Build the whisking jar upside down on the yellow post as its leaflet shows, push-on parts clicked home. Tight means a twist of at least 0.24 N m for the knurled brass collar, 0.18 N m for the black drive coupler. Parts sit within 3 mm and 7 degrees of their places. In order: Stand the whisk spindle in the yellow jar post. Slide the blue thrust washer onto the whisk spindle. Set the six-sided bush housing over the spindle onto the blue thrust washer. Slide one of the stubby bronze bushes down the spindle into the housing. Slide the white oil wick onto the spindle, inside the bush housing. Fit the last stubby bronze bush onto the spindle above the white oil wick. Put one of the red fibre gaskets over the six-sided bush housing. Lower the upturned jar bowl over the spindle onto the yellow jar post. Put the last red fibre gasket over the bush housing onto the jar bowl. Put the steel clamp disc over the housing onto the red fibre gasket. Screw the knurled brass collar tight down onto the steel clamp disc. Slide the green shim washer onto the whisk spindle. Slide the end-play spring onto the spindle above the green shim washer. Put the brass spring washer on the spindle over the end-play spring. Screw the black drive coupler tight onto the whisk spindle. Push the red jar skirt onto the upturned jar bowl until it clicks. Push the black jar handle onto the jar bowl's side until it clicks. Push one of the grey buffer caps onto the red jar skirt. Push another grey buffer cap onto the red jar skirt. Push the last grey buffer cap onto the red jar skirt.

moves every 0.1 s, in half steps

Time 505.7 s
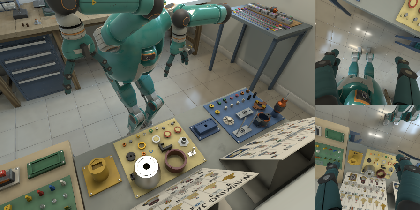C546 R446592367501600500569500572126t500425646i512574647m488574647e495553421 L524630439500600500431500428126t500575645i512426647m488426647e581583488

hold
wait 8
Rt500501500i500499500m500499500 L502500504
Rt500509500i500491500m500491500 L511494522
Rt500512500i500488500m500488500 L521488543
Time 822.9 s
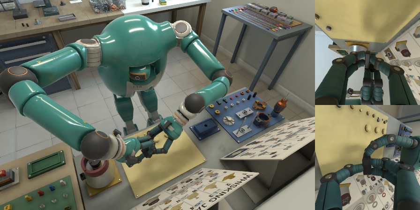C546 R493646331554577534564436543012t500484628i512514630m488513630e402585352 L495650337433562458553500415007t500512645i512489646m488489646e578633420

Lt500492497i500506498m500507498
Lt500499500i500501500m500501500
Lt500501500i500499500m500499500
Lt500503500i500497500m500497500
Lt500503499i500496499m500496499
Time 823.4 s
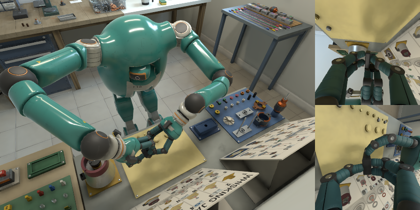C546 R493646331554577534564436543012t500484628i512513630m488513630e402585352 L495650337433562458553500415010t500515645i512487647m488487647e578633420

Lt500506500i500493500m500493500
hold
Lm500496500
hold
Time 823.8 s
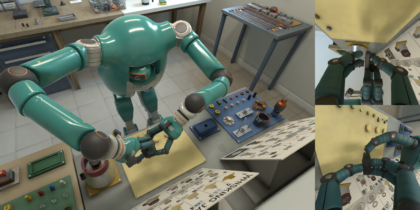C546 R493646331554577534564436543012t500484628i512513630m488513630e402585352 L495650337433562458553500415023t500521645i512481647m488480647e578633420

hold
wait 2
R494490496
R484476488
R472464485498496500500
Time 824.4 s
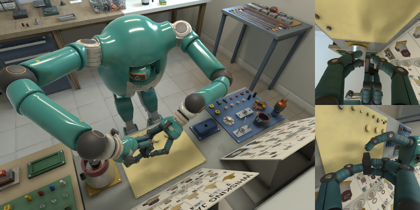C546 R491644330554577534564436543012t500484628i512513630m488513630e401584352 L495650337433562458553500415023t500521645i512480647m488480646e578633420

R464458483494490500500
R456460487488476502500
R450466491480460507500
R446470495474450509500e500476508 L500498500486514488500t500495500i500505500m500505500
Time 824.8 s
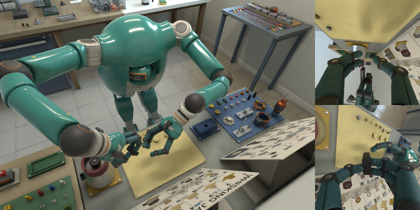C546 R480635327544583535554444563012t500484628i512513630m488513630e398581354 L495650337433562458552499415023t500521645i512480647m488480646e578633420

R444472498472448509500 L498494500461538469500
R444474498472446509500 L496490500445558455500i500505500
R442478498474446509500 L494490500441564450500t500498499i500502499
R442482494474446509500 L494490498439564450500t500493497i500506498m500505498
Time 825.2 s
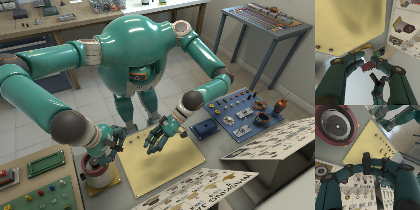C546 R467630327525592531526463589012t500484628i512513630m488513630e397577356 L494648337437566459508453412013t500516645i512486646m488485646e578629418

R442488490472446509500t500513493i500487493 L494490500439566450500t500498499i500502499m500502499
R442492490472446509500 L494490500439566450500t500494498i500505498m500505498
R440498488472446507500 L494490498439564450500t500492497i500507498m500507498
R440502484474446507500 L492490498441566450500t500499502i500502501m500502501
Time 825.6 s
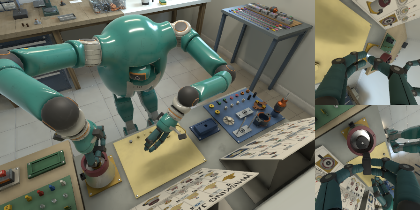C546 R456629325511597520494481598012t500484629i512513630m488513630e391576359 L493646337442569457456429445002t500509643i512490644m488490645e577623416

R438506484474448509500 L490488498445570449500t500501503m500501502
R442506484474452509500 L490488496449572449500t500502503i500500502m500500502
R450504487476456507500 L488488494449572449500t500497501i500503501m500503501
R466502491484468504500 L486488494449574449500t500496500i500504500m500504500
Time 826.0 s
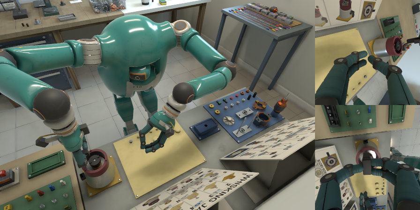C546 R443631321501600503460498592012t500484629i512513630m488513630e383577364 L491644337446573458418443506001t500509645i512492646m488491647e575617413

R484502496 L486490494449574449500t500496500i500504500m500505500
L486490494449574449500t500496498i500504498m500504498
R500500500500500500500 L488490494451572449500t500490495i500508496m500508496
L490490494461556461500t500484491i500512494m500512494
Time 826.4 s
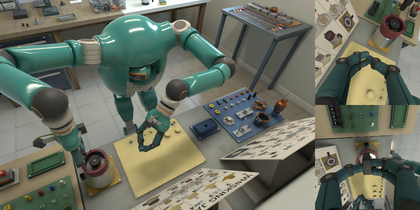C546 R441631320500600500454500589012t500484629i512513630m488513630e382578365 L488641335452577457428494569000t500504644i512496645m488496645e572611410

L494496498481528480500t500487494i500510496m500509496
Lt500495498i500504499m500504499
R502500498 Lt500501501i500500501m500500501
hold
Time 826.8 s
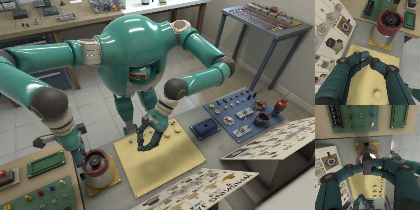C546 R441631320500600500454500589012t500484629i512513630m488513630e382578365 L488641335453577457433500574000t500504645i512496646m488496646e571609409

hold
Lt500498499
Li500502499
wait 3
R482504490500498502500 L478494497
R463508481500494502500i500487492 L454490491
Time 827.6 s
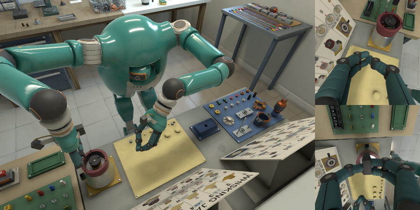C546 R439631319499600500453500588012t500484629i512513630m488513630e382578365 L485640335453577457432500574000t500504645i512496646m488496646e570609409

R455520475502492500500e484504510 L438486490
R457532475502494498500e484506510 L434486490498500500500
R474548485500496492500e480512511 L432484490
R488560492498498486500 L432484490
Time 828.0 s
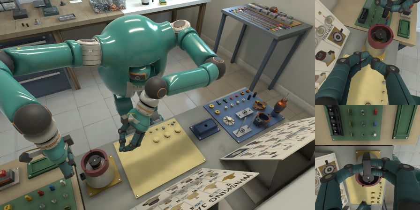C546 R431640315503600501450501586012t500484629i512513630m488513630e378580367 L470637333453577456433501574000t500504645i512496646m488496646e559606403

R496564498498500484500 L432484488500500502500
R498564500500502486500 L434488488
R500558500500502486500 L438492490
R500550498498500488500 L448502493
